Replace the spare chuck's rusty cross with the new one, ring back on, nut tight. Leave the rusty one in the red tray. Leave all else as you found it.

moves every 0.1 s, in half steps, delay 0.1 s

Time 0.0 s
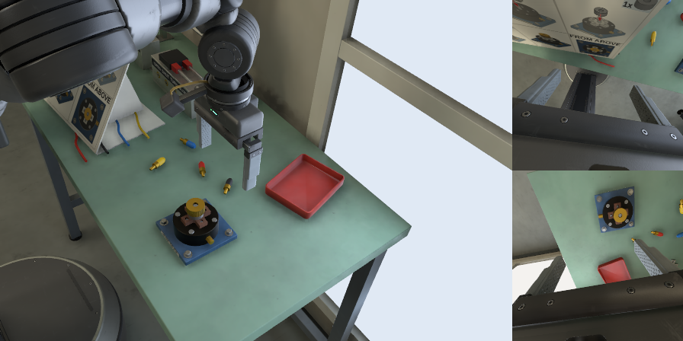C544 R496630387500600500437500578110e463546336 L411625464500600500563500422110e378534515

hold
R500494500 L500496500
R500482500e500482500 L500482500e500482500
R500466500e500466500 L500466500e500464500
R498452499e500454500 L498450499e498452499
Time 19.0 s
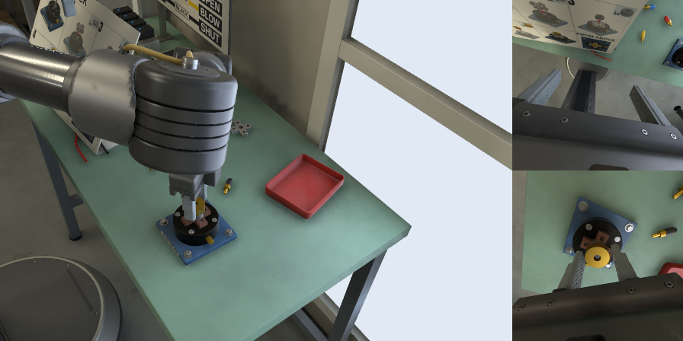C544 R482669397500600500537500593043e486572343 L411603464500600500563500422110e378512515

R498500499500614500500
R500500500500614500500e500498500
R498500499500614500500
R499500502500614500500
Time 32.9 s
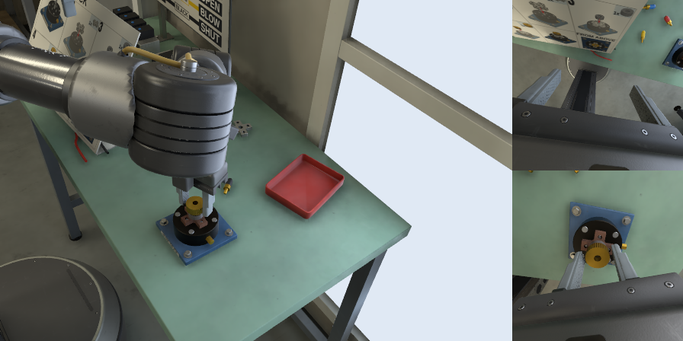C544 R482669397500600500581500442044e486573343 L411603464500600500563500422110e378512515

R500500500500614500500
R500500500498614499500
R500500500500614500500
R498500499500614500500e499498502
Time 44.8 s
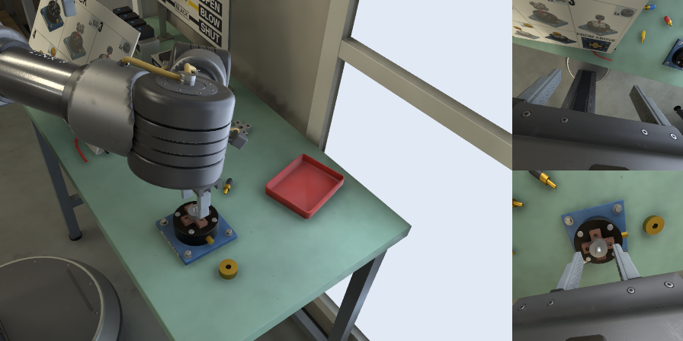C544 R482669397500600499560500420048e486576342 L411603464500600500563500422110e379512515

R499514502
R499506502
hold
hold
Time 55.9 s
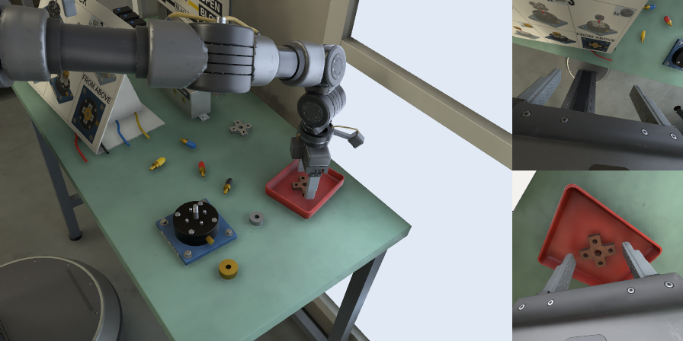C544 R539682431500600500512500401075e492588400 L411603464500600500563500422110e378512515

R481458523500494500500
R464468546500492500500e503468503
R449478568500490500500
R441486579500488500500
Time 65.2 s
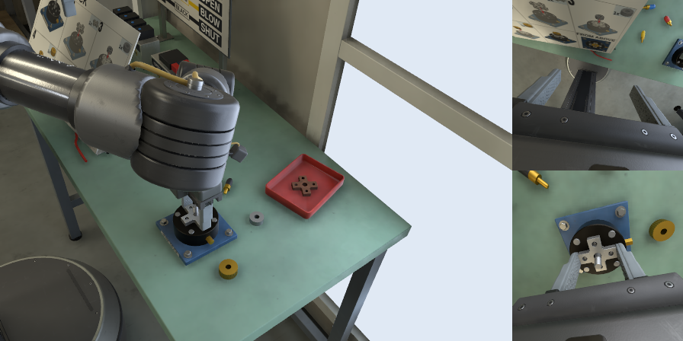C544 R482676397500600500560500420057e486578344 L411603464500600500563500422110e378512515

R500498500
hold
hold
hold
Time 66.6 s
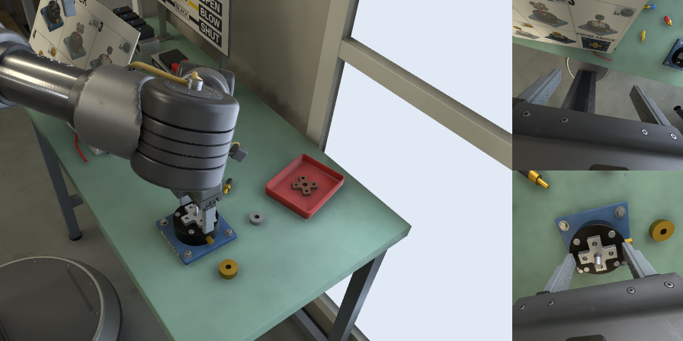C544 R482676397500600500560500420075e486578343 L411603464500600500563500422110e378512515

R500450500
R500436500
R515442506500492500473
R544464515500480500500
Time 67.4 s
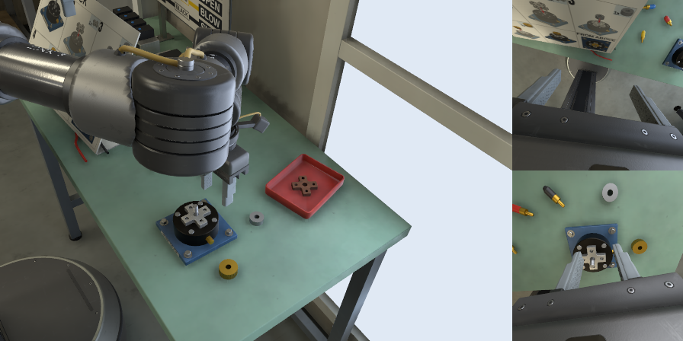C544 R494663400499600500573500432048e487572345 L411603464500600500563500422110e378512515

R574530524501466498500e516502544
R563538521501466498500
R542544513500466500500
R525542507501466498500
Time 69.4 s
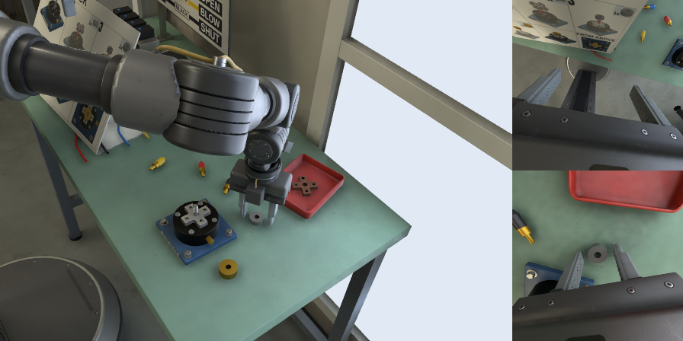C544 R512686406500600500595500467048e492582360 L411603464500600500563500422110e378512515

hold
hold
R500500500500500500471
hold
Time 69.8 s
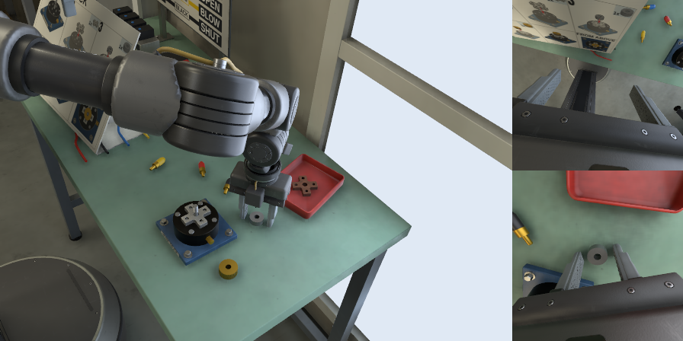C544 R512687406500600500595500467048e492582360 L411603464500600500563500422110e378512515

hold
hold
hold
hold
R498476501
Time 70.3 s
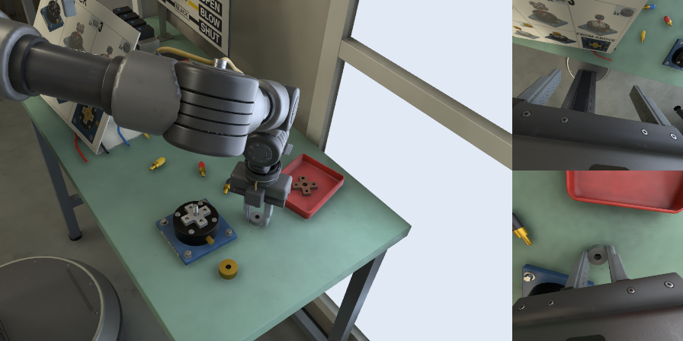C544 R512687406500600500594500467028e492582360 L411603464500600500563500422110e378512515

R498452501500498500500
R494434498500486500500
R483432493500474500500
R465436490500466500500
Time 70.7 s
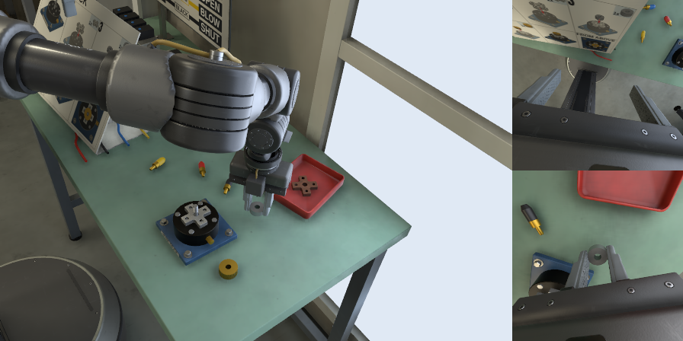C544 R512677406500600500596500474028e491578358 L411603464500600500563500422110e378512515

R450444485500466500500
R437454481499466502500e487472461
R432462478499466502500
R426468476499464502500
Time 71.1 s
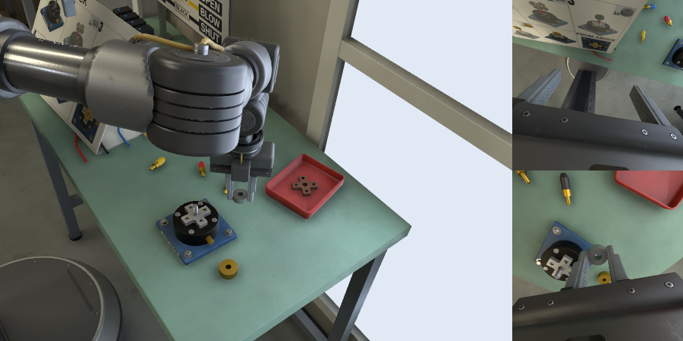C544 R501666402501600500600499497028e489572350 L411603464500600500563500422110e378512515

R427472478499464502500
R433480480499466502500
R442488483500466500500
R458500487500466500500
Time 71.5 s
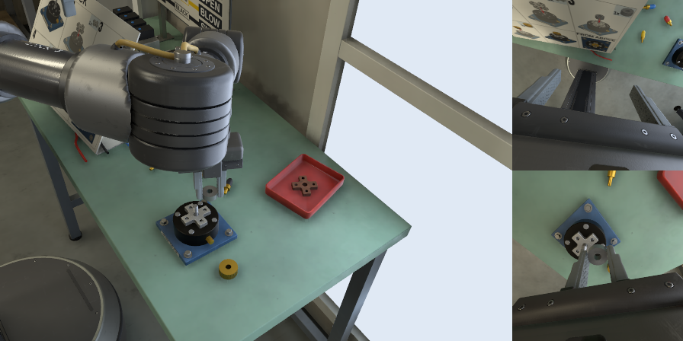C544 R487661398500600500598500522028e486570343 L411603464500600500563500422110e378512515

R471510491499468502500
R485518495499480502500
R494518498
R500512500500498500500
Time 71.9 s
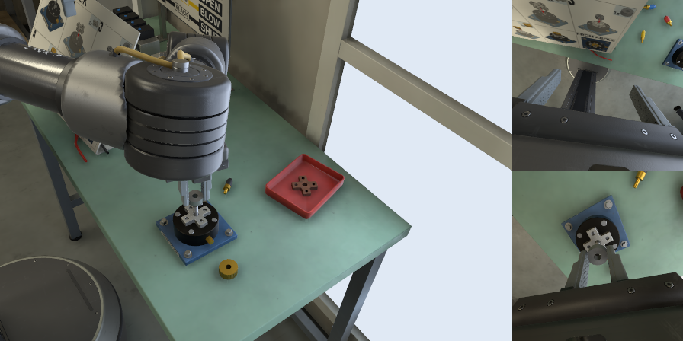C544 R482664397500600500592500539028e485571341 L411603464500600500563500422110e378512515

hold
hold
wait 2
R499502502
R499506502
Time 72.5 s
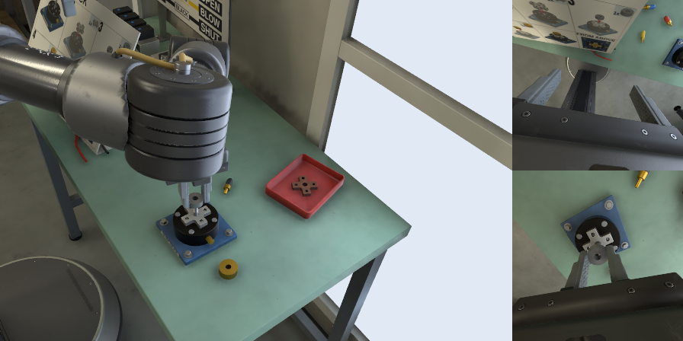C544 R482665397500600500592500540028e485572341 L411603464500600500563500422110e378512515

R499510502
R500512500
R500512500
R500512500e502498507
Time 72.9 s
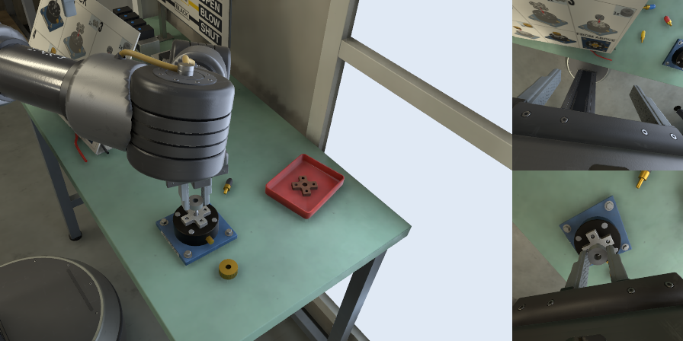C544 R482667397500600500592500540028e485573342 L411603464500600500563500422110e378512515

R500510500
R500510500
R498512499
R500512500
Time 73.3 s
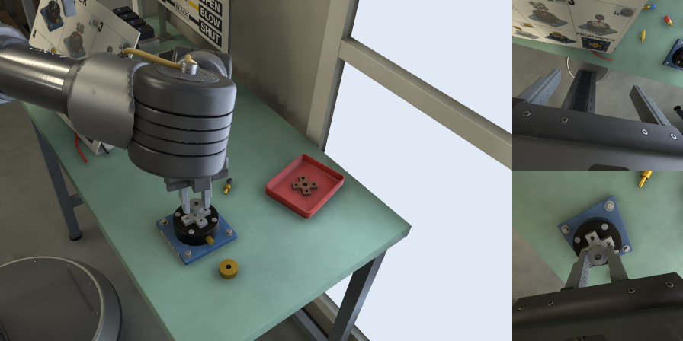C544 R482669397500600500592500540028e486573343 L411603464500600500563500422110e378512515

R500512500
R499510502
R498510501
R500510500
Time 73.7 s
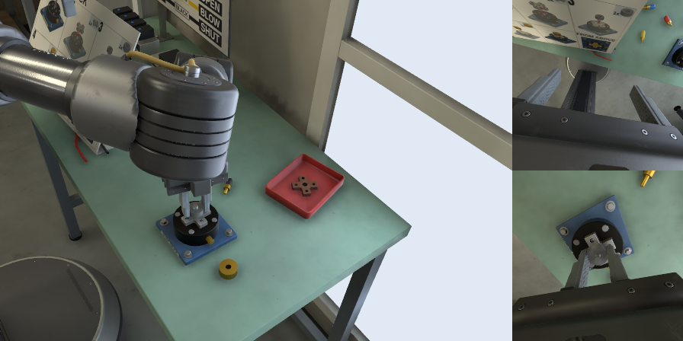C544 R482672397500600500592500540028e486574343 L411603464500600500563500422110e378512515

R500512500
R500510500
hold
R500500500
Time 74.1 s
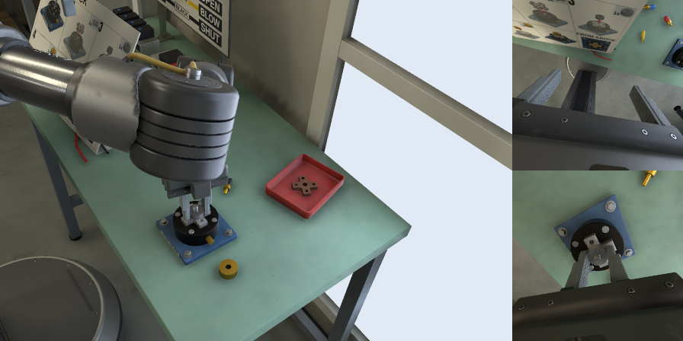C544 R482673397500600500592500540028e486575344 L411603464500600500563500422110e378512515

hold
hold
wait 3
R499500502500500500520
hold
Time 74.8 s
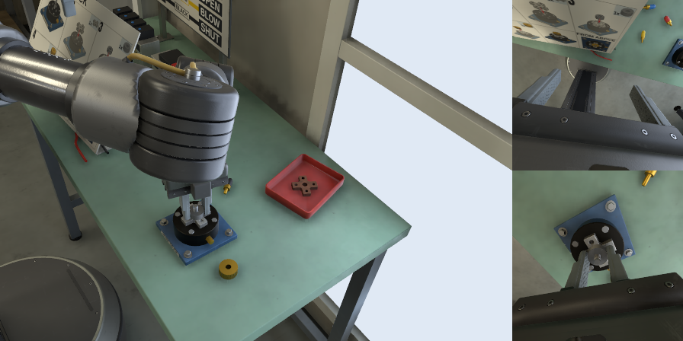C544 R482673397500600500592500540028e486575343 L411603464500600500563500422110e378512515

hold
hold
hold
hold
R498490499
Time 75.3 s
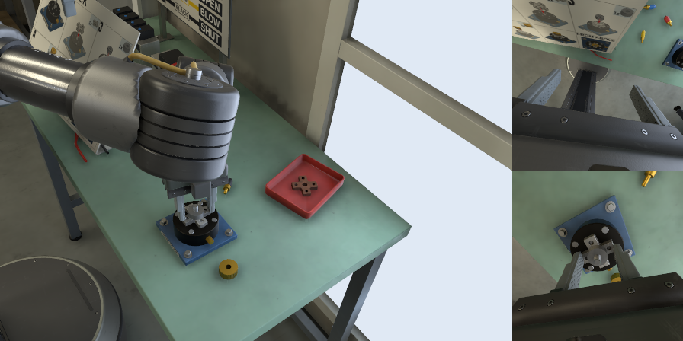C544 R482673397500600500592500540048e486575344 L411603464500600500563500422110e378512515

R498474499
R500452500
R500432500
R513438483500496500504
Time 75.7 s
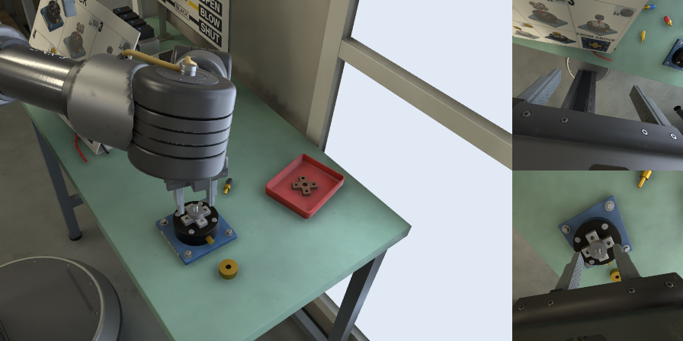C544 R482667397500600500592500540048e486573342 L411603464500600500563500422110e378512515

R535466454498490499500
R552498430498486499500
R561520420500484500500
R559536421500484500500
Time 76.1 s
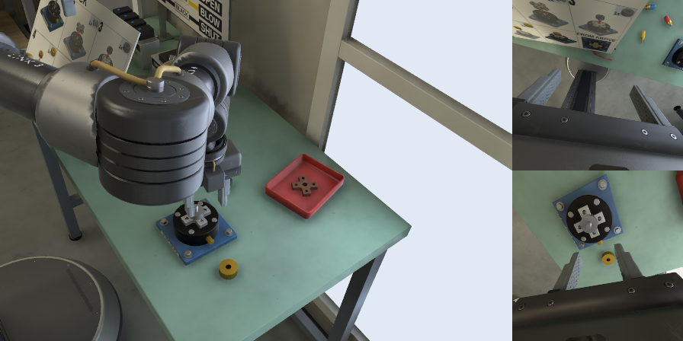C544 R489661387500600500588500547052e481572333 L411603464500600500563500422110e378512515

R550548431500482500500
R536552450498482499500
R520550475499484498500
R509538490501488498500e505504504
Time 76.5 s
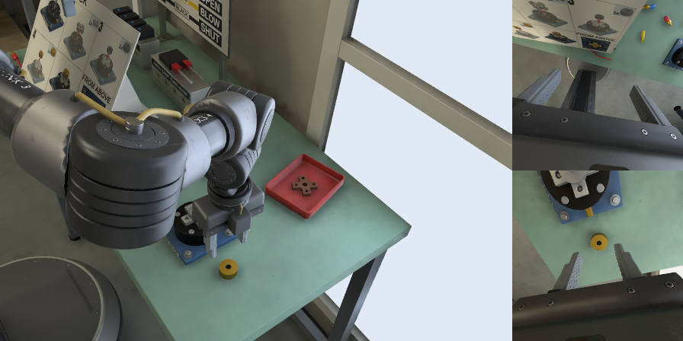C544 R498671374499600500582501557052e475576325 L411603464500600500563500422110e378512515

R503520497
R500504500500498500500
hold
hold
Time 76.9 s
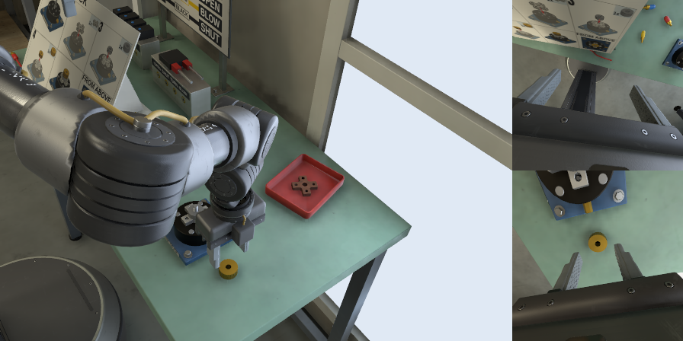C544 R499675373500600500580500561052e476577325 L411603464500600500563500422110e379512515

hold
hold
R500516500
R500530500
R499538502
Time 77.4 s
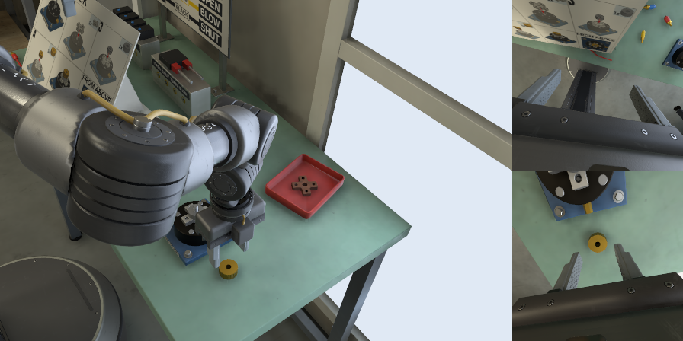C544 R499675374500600500580500561052e476577326 L411603464500600500563500422110e379512515

R501536502
R500534500
R500532500
R498524499
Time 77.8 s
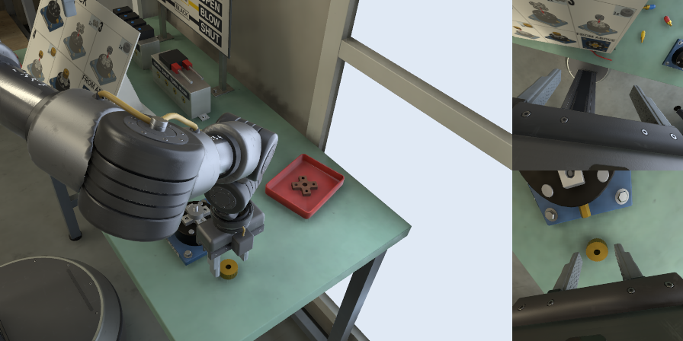C544 R499683374500600500580500561052e478579329 L411603464500600500563500422110e379512515

R498516499
R500506500
hold
hold
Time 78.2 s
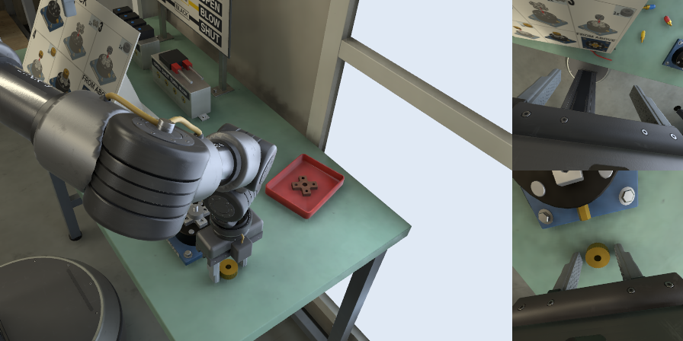C544 R499687374500600500580500561052e479580330 L411603464500600500563500422110e379512515

R500500500501500498473
hold
R498500499500500500500
hold
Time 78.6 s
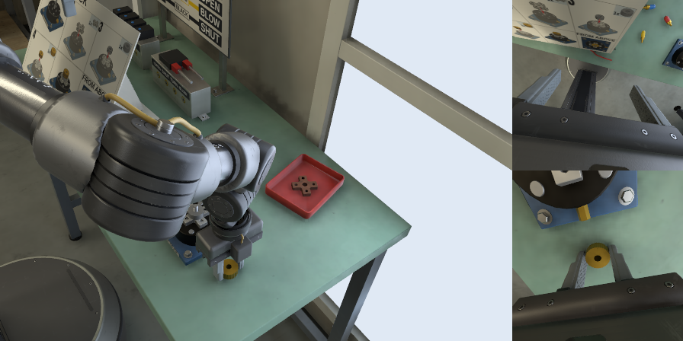C544 R499687374501600500580499561035e479580329 L411603464500600500563500422110e379512515

hold
hold
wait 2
R500476500
R499452502500498500500
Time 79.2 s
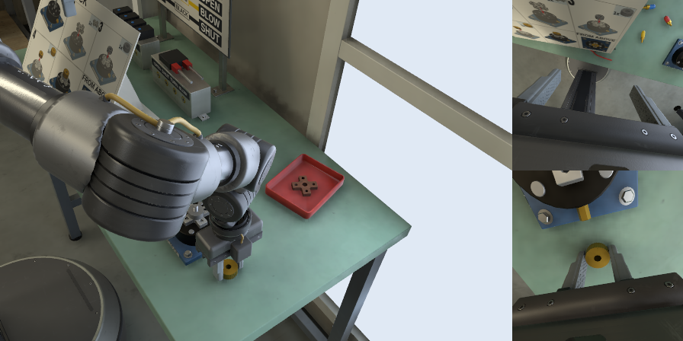C544 R499687374500600500580500561035e479580329 L411603464500600500563500422110e379512515

R495432509500486500500
R487426517500474500500
R473428534500468500500
R461438549499468502500
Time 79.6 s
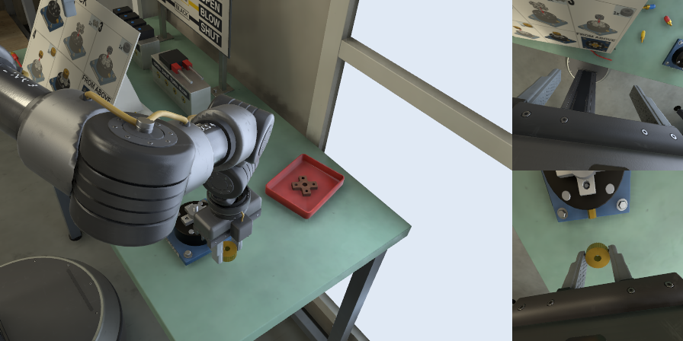C544 R497673376501600501572499569035e476577326 L411603464500600500563500422110e379512515

R452450563498466501500
R451460567498466501500
R452470565500466500500
R456478556502468501500
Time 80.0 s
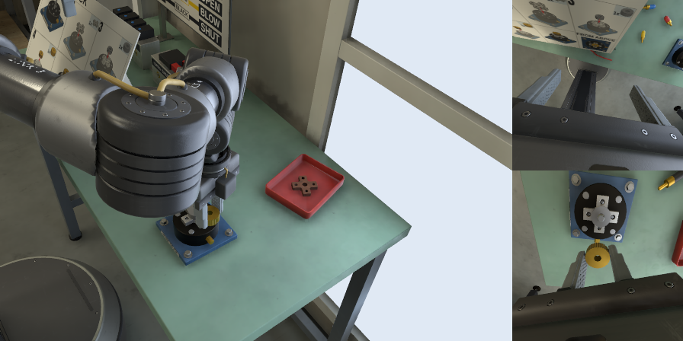C544 R488663388500600500553500585035e480574332 L411603464500600500563500422110e379512515

R464492544502466501500
R476504531499468502500
R489514516500480500500e510498524
R496516505
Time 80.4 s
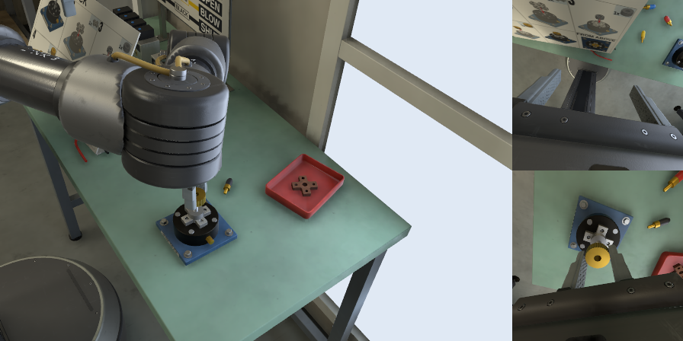C544 R482662397500600500533500594035e484573340 L411603464500600500563500422110e379512515

R498512499
R498504499
hold
hold
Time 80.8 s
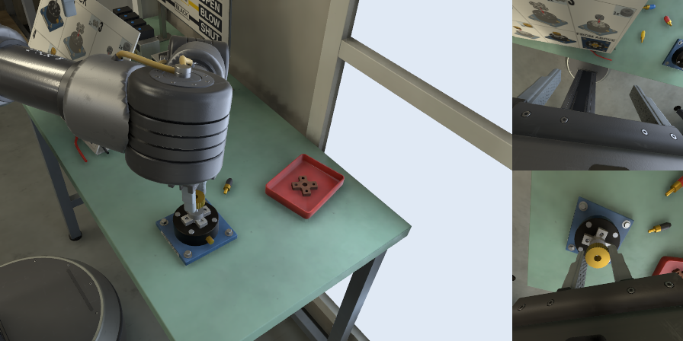C544 R482665397500600500532499595035e485573341 L411603464500600500563500422110e378512515

hold
hold
R498502499499500502500
R498506499
R500508500
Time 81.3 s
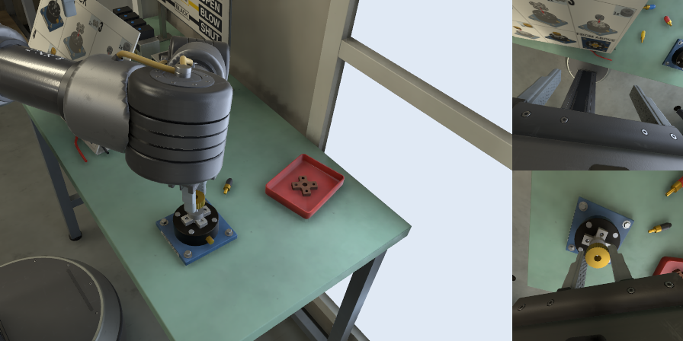C544 R482665397500600500532500595035e485573341 L411603464500600500563500422110e378512515

R500508500
R499508502
R499508502
R500508500
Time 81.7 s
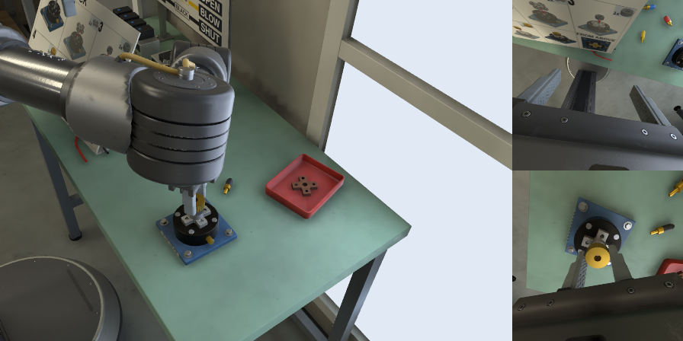C544 R482667397499600500532500595035e485574342 L411603464500600500563500422110e378512515

R500510500
R500510500
hold
R500498500
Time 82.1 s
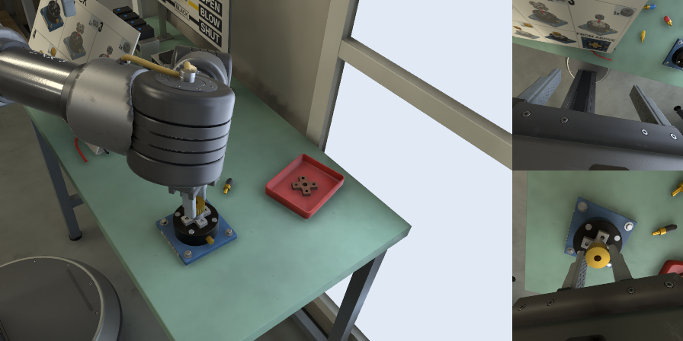C544 R482669397500600500532500595035e485575342 L411603464500600500563500422110e378512515

hold
hold
hold
hold
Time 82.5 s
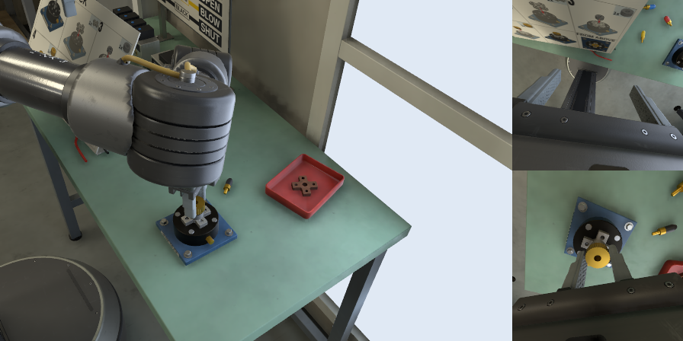C544 R482669397500600500532500595035e485575342 L411603464500600500563500422110e378512515

hold
R499500502500516500500
R499500502500536500500
R499500502500568500500
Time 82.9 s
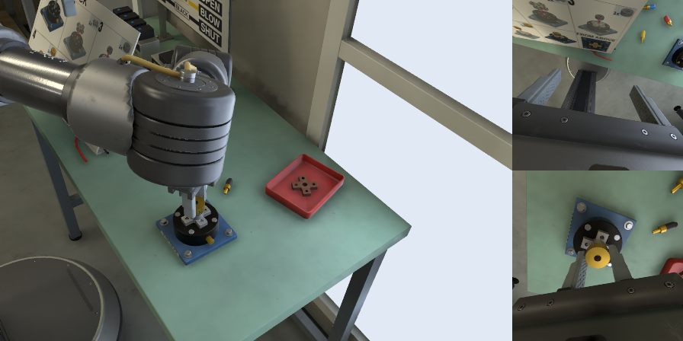C544 R482669397500600500539500592035e485575342 L411603464500600500563500422110e378512515

R499500502500594500500
R499500502500606500500
R499500502500610500500e501498502 Le499500502
R499500502500610500500
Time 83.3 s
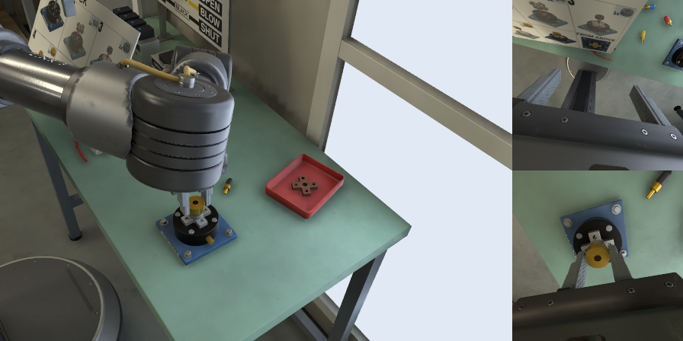C544 R482669397500600500587500550035e485576341 L411603464500600500563500422110e378512515

R499500502500610500500
R499500502500610500500
R499500502500612500500e501498502 Le501500498
R499500502500610500500
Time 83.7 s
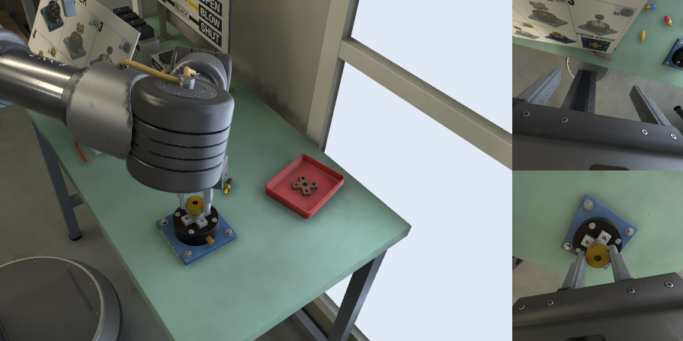C544 R482669397500600500597500475035e485576341 L411603464500600500563500422110e378512515

R499500502500610500500
R499500502500612500500
R498500501500612500500
R498500501500610500500e501498502 Le500500500
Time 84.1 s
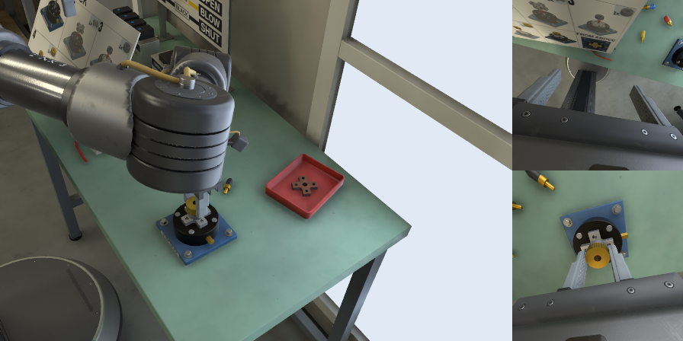C544 R482669397500600500551500414035e485576341 L411603464500600500563500422110e378512515

R498500501500610500500
R498500501500612500500
R498500501499610502500
R498500501499610502500e501498502 Le500500500
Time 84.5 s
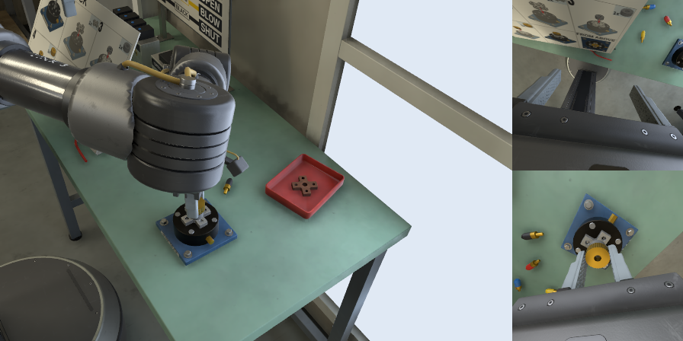C544 R482669397501600500475500403035e485576342 L411603464500600500563500422110e378512515

R499500502500610500500
R499500502500610500500
R499500502500610500500
R499500502500610500500e502500501
